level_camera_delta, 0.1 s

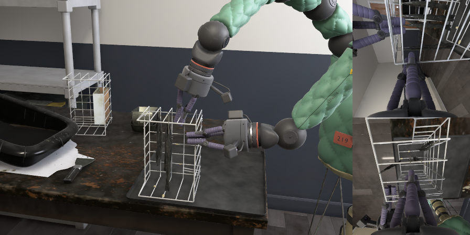R 16 335 965, -32 94 7, -29 -17 94, 5. L 45 358 894, -96 15 25, 25 86 45, 7. Camera 555, 1 32 95, 100 -2 0

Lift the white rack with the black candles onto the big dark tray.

R499501501499501500522 L500500500500500500538
